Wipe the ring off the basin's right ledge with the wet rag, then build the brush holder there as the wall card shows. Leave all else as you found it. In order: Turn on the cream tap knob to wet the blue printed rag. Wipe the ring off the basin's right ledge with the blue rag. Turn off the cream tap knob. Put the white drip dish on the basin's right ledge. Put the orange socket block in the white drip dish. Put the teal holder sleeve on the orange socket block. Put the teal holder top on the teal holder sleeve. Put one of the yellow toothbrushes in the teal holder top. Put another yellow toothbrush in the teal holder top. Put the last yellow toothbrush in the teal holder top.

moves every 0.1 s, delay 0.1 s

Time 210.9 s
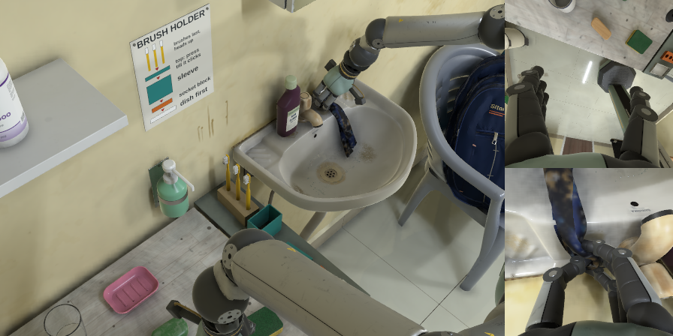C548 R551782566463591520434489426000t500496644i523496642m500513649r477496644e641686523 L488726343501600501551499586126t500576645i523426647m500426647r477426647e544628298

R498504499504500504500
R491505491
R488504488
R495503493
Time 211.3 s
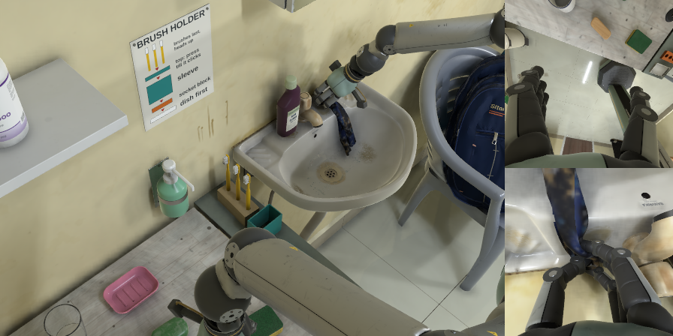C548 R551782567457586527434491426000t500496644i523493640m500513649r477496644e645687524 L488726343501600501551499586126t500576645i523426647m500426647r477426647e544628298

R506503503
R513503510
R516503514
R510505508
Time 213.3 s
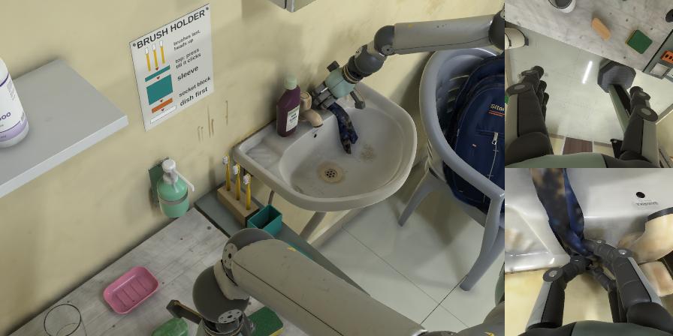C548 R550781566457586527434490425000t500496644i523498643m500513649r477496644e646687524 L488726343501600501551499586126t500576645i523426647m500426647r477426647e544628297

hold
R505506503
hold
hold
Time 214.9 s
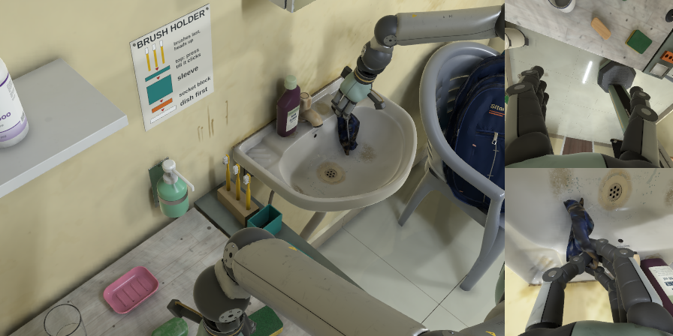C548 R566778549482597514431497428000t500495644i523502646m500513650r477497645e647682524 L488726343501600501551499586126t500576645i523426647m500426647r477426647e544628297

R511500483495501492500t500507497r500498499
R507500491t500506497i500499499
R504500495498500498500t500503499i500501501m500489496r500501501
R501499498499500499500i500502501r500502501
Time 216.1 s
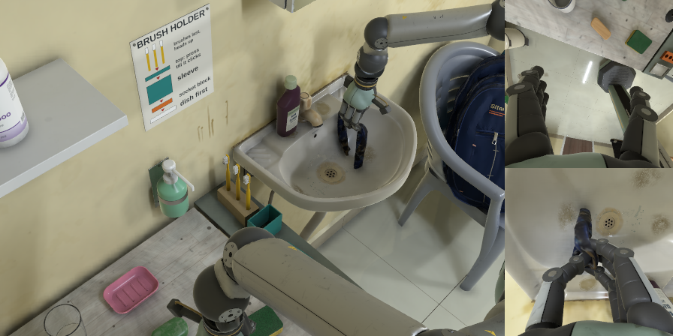C548 R570778540496600506429501429000t500495644i523502646m500512650r477498646e642680523 L488726343501600501551499586126t500576645i523426647m500426647r477426647e544628297

hold
hold
hold
hold
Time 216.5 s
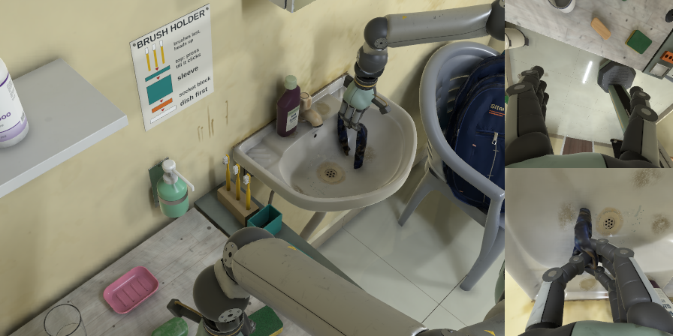C548 R570778540496600506429501429000t500495644i523502646m500512650r477498646e642680523 L488726343501600501551499586126t500576645i523426647m500426647r477426647e544628297

hold
hold
hold
hold
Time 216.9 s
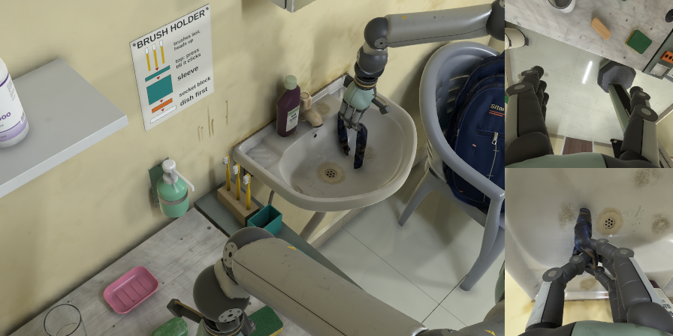C548 R570778540496600506429501429000t500495644i523502646m500512650r477498646e642680523 L488726343501600501551499586126t500576645i523426647m500426647r477426647e544628297

R497499503499498501500
R493497508499495503500
R488495515499491505500
R483494520498487507500
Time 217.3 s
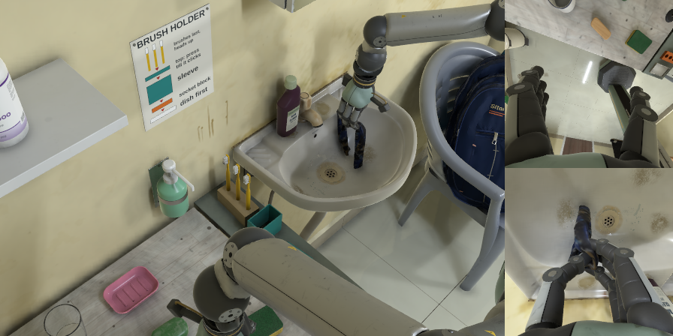C548 R569777542494600504432499427000t500495644i523502646m500512650r477498646e641680523 L488726343501600501551499586126t500576645i523426647m500426647r477426647e544628297

R480494523498485508500
R479495525498485508500
R478498527498485507500
R479502527498487505500
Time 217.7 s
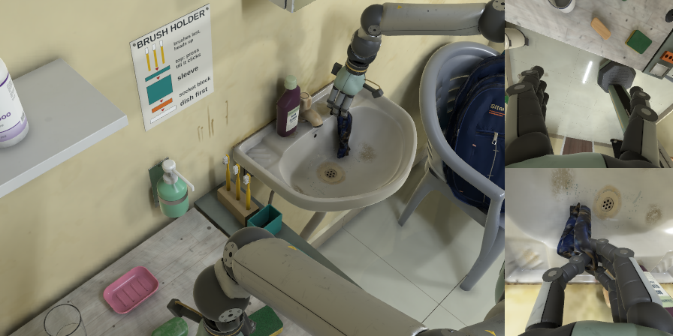C548 R560775552483598499449490414000t500495644i523502646m500512650r477498646e637681522 L488726343501600501551499586126t500576645i523426647m500426647r477426647e544628297

R485507524498490503500
R491508520499494502500
R499508514500497501500
R505506508
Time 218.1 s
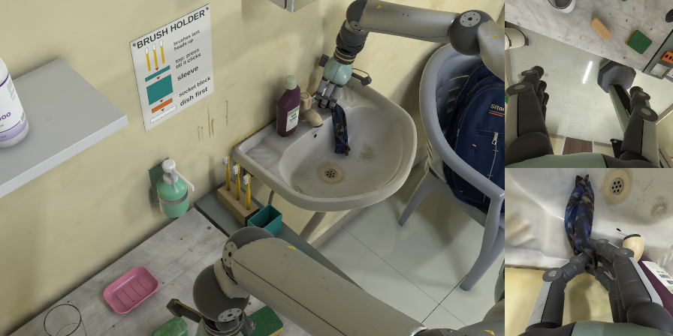C548 R552778562478597492464484408000t500495644i523502646m500512650r477498646e619686515 L488726343501600501551499586126t500576645i523426647m500426647r477426647e544628297

R507504504
hold
R503501499
hold
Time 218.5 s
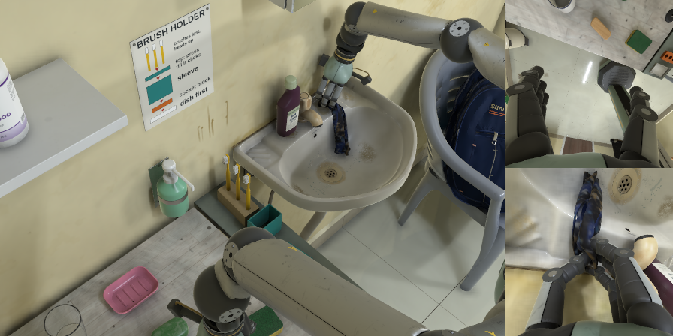C548 R553780565478597492465484408000t500495644i523502646m500512650r477498646e617688514 L488726343501600501551499586126t500576645i523426647m500426647r477426647e544628297

hold
hold
hold
hold
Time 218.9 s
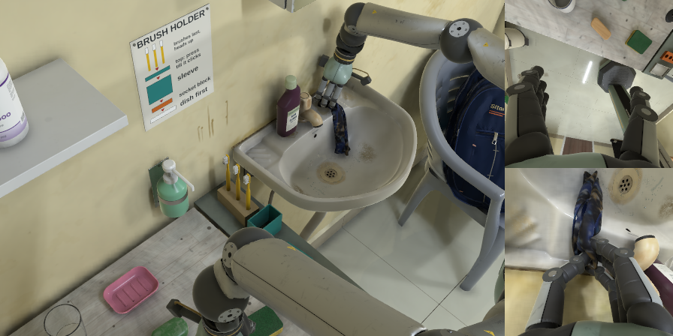C548 R553781565478597492465484408000t500495644i523502646m500512650r477498646e617689514 L488726343501600501551499586126t500576645i523426647m500426647r477426647e544628297

R503498498
hold
hold
hold
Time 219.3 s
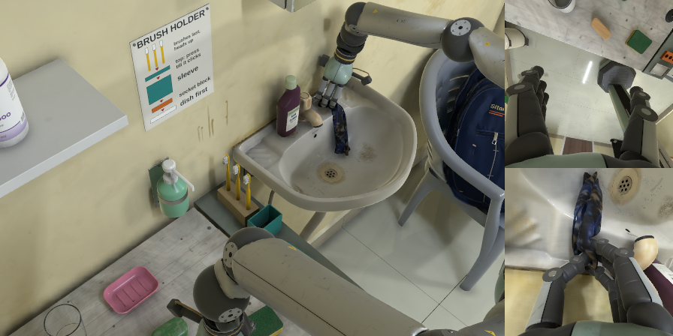C548 R554780565478597492465484408000t500495644i523502646m500512650r477498646e617688514 L488726343501600501551499586126t500576645i523426647m500426647r477426647e544628297

R502499498
hold
hold
hold
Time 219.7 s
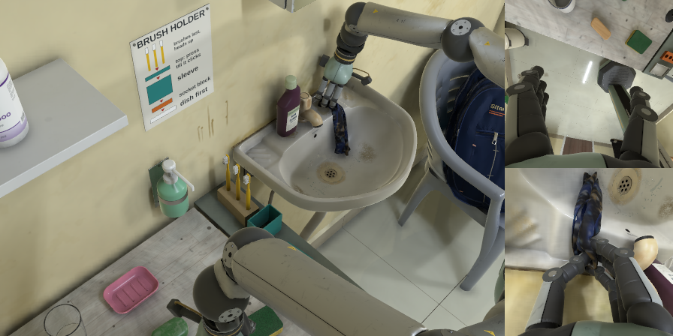C548 R554780565478597492465484408000t500495644i523502646m500512650r477498646e617688514 L488726343501600501551499586126t500576645i523426647m500426647r477426647e544628297

hold
hold
hold
hold
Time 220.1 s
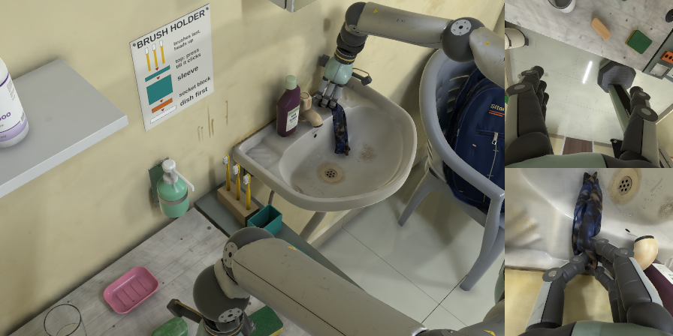C548 R554780565478597492465484408000t500495644i523502646m500512650r477498646e617688514 L488726343501600501551499586126t500576645i523426647m500426647r477426647e544628297

hold
hold
hold
hold
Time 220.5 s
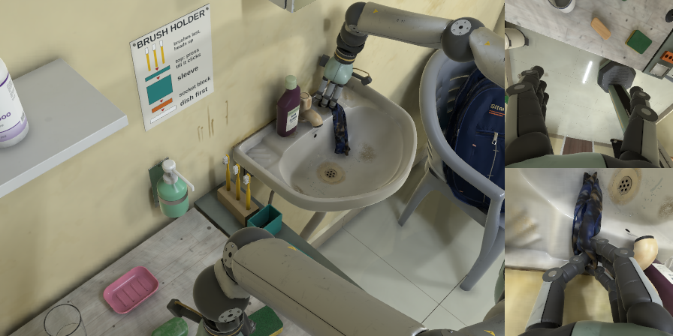C548 R554780565478597492465484408000t500495644i523502646m500512650r477498646e617688514 L488726343501600501551499586126t500576645i523426647m500426647r477426647e544628297

hold
hold
hold
hold
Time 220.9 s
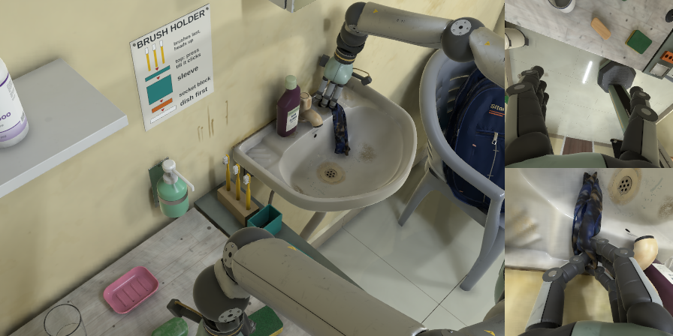C548 R554780565478597492465484408000t500495644i523502646m500512650r477498646e617688514 L488726343501600501551499586126t500576645i523426647m500426647r477426647e544628297

hold
hold
hold
hold
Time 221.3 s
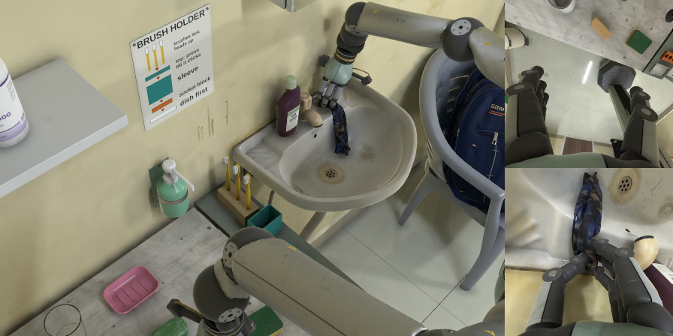C548 R554780565478597492465484408000t500495644i523502646m500512650r477498646e617688514 L488726343501600501551499586126t500576645i523426647m500426647r477426647e544628297

hold
hold
hold
hold
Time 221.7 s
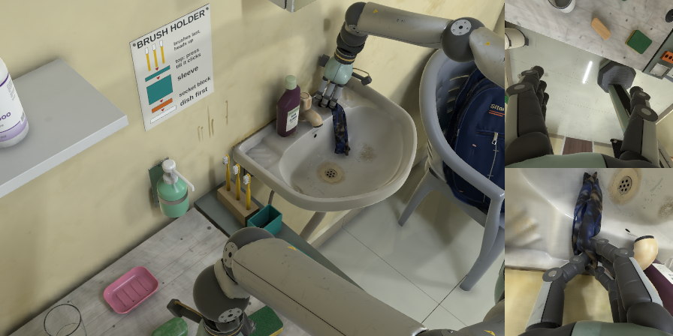C548 R554780565478597492465484408000t500495644i523502646m500512650r477498646e617688514 L488726343501600501551499586126t500576645i523426647m500426647r477426647e544628297

hold
hold
hold
hold
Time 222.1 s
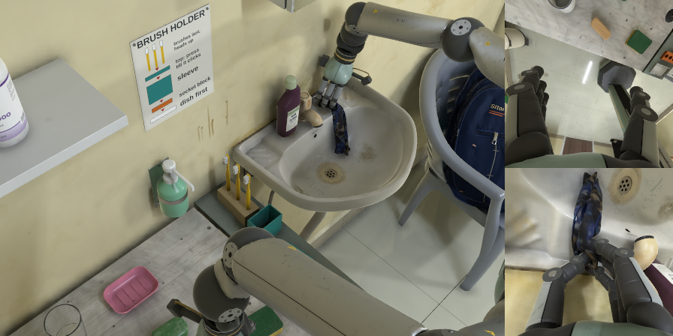C548 R554780565478597492465484408000t500495644i523502646m500512650r477498646e617688514 L488726343501600501551499586126t500576645i523426647m500426647r477426647e544628297

hold
hold
hold
hold
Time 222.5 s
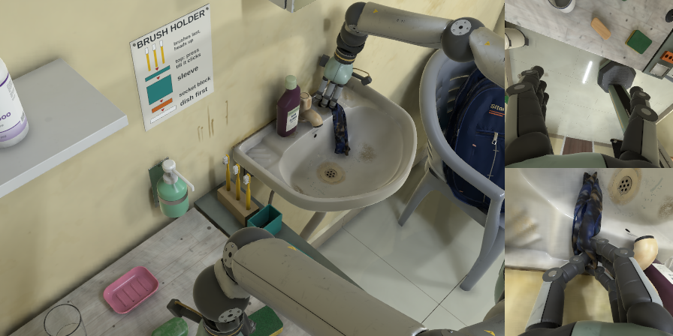C548 R554780565478597492465484408000t500495644i523502646m500512650r477498646e617688514 L488726343501600501551499586126t500576645i523426647m500426647r477426647e544628297

hold
hold
hold
R502499498498502501500
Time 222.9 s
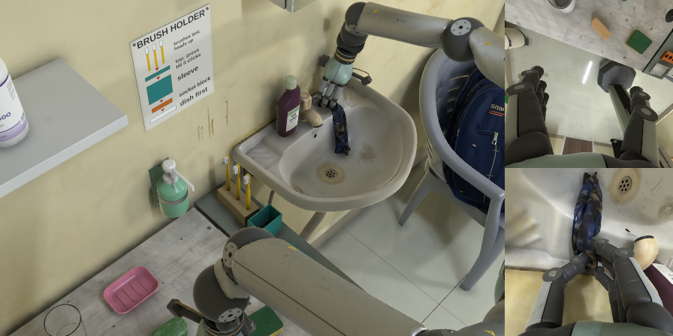C548 R554780565478597492465484408000t500495644i523502646m500512650r477498646e617688514 L488726343501600501551499586126t500576645i523426647m500426647r477426647e544628297

R502499498496505502500
R503500499492508502500e490509493
R503500499489511503500e486515490
R502499498488512503500
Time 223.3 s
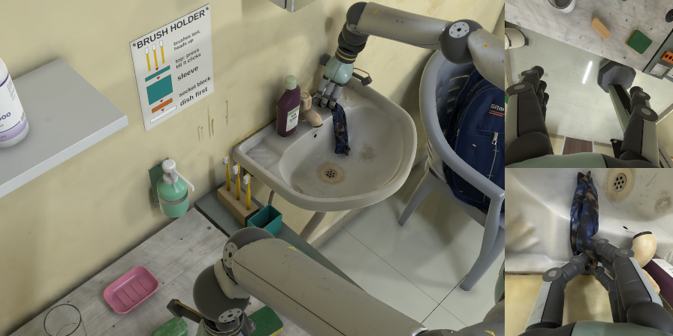C548 R554781565475596487458478412000t500495644i523502646m500512650r477498646e616690513 L488726343501600501551499586126t500576645i523426647m500426647r477426647e544628297

R502499498488513504500
R504501499489513504500
R506503501491513504500
R506504501494510503500
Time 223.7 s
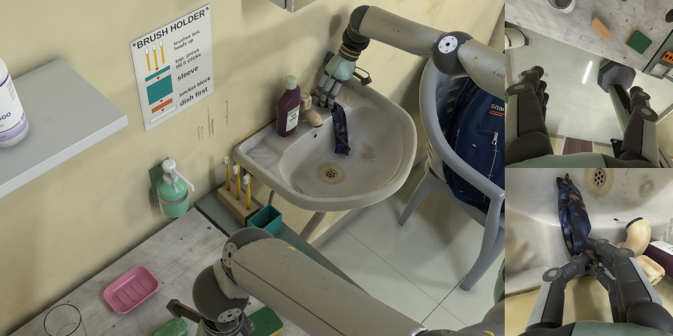C548 R554781565467591476444461426000t500495644i523502646m500512650r477498646e614696511 L488726343501600501551499586126t500576645i523426647m500426647r477426647e544628297

R504502500496507502500e507504502
R502501499e506500503
R502500499500501500500e504498503
R502499498
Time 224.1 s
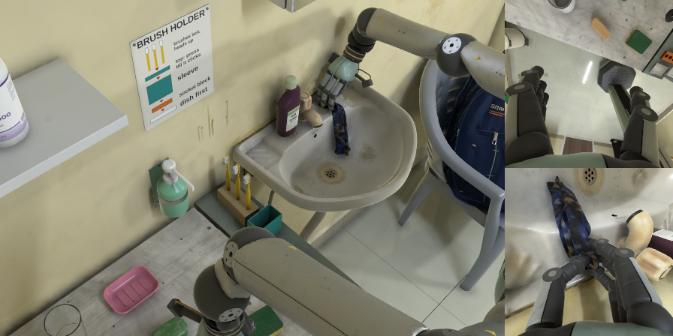C548 R555782566462589474438455436000t500495644i523502646m500512650r477498646e616697512 L488726343501600501551499586126t500576645i523426647m500426647r477426647e544628297

hold
hold
hold
hold
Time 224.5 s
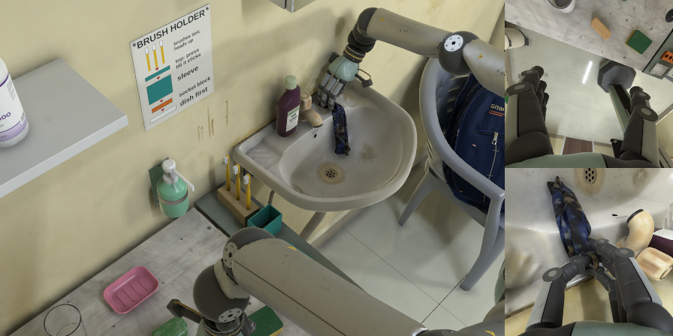C548 R555782566462589474438455436000t500495644i523502646m500512650r477498646e617697513 L488726343501600501551499586126t500576645i523426647m500426647r477426647e544628297

hold
R501499497
hold
hold
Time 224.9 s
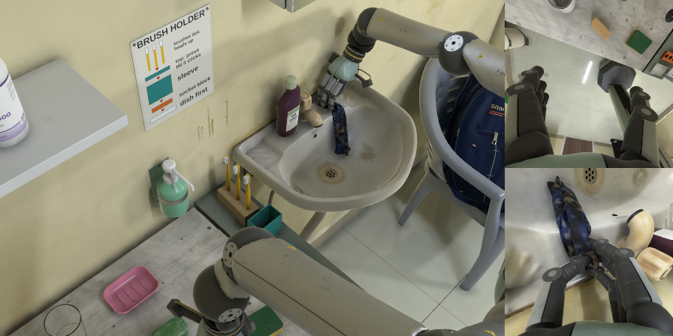C548 R555782566462589474438455436000t500495644i523502646m500512650r477498646e617697513 L488726343501600501551499586126t500576645i523426647m500426647r477426647e544628297

hold
hold
hold
hold
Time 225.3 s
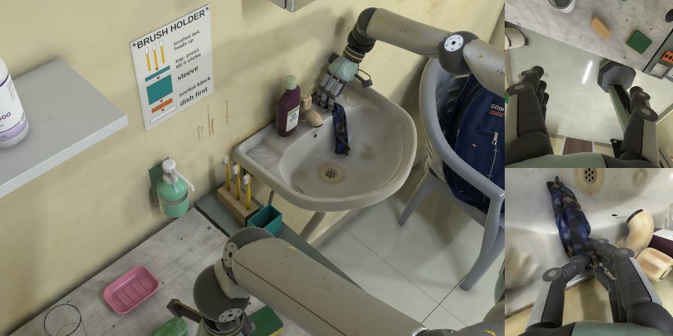C548 R555782565462589474438455436000t500495644i523502646m500512650r477498646e617697513 L488726343501600501551499586126t500576645i523426647m500426647r477426647e544628297

hold
hold
hold
hold
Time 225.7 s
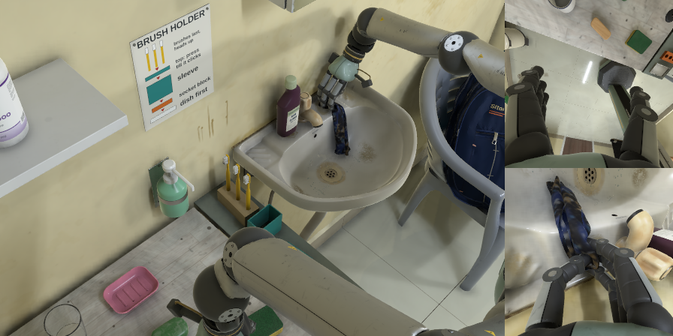C548 R554782565462589474438455436000t500495644i523502646m500512650r477498646e617697513 L488726343501600501551499586126t500576645i523426647m500426647r477426647e544628297

hold
hold
R501501498
R500504498500500501500
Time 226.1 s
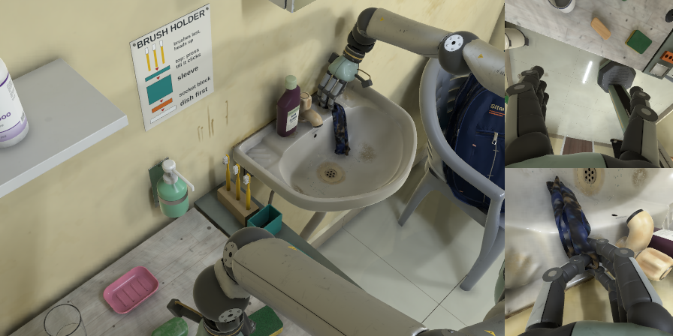C548 R554782565462589474438455436000t500495644i523502646m500512650r477498646e617697513 L488726343501600501551499586126t500576645i523426647m500426647r477426647e544628297

R495504493
R489504487t500503499
R486503483t500504499i500499500r500499500
R486503483t500504498i500499499m500488495r500499499
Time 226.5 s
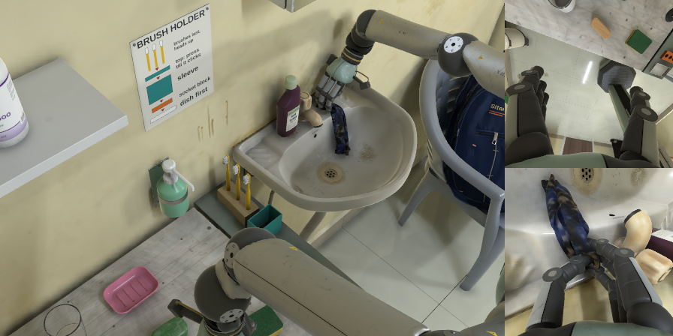C548 R552783564461589475438454436000t500496644i523502646m500513650r477498646e616697512 L488726343501600501551499586126t500576645i523426647m500426647r477426647e544628297

R495503492t500505498i500498499m500487495r500498499
R507503504t500506497
R515503511m500486495
R517503513
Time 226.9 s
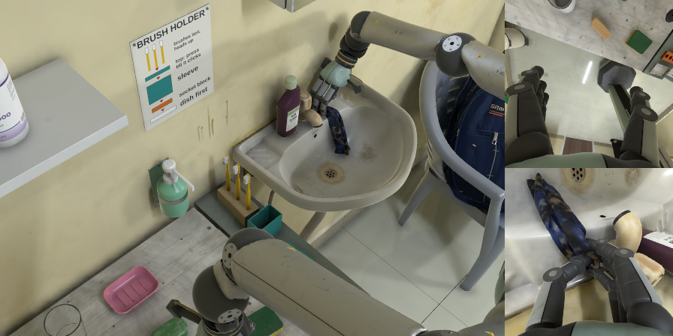C548 R549783561461589474438454436000t500497643i523501645m500514650r477497645e615697512 L488726343501600501551499586126t500576645i523426647m500426647r477426647e544628298

R509503505
R498503494i500498499
R491503486
R489503483
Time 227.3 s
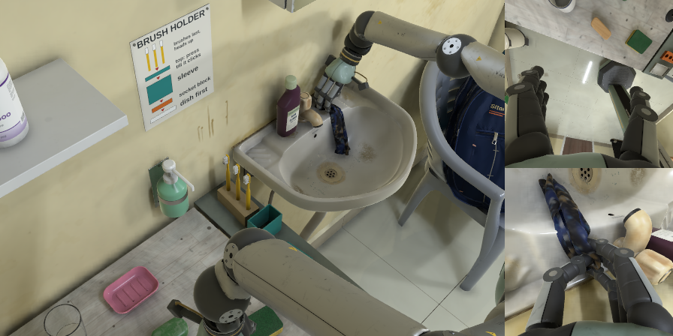C548 R552783563461589474438454436000t500497643i523501645m500514650r477496645e616698512 L488726343501600501551499586126t500576645i523426647m500426647r477426647e544628297

R497503490
R510503501
R517504508
R520504511
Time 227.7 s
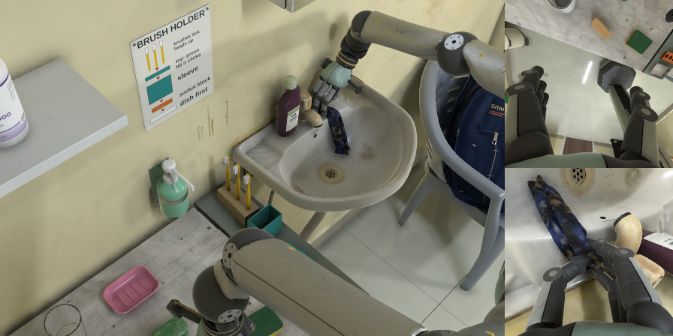C548 R550783560461588474438454436000t500498643i523501645m500514650r477496645e617696513 L488726343501600501551499586126t500576645i523426647m500426647r477426647e544628298

R512504503
R501504491
R493504484
R490504481
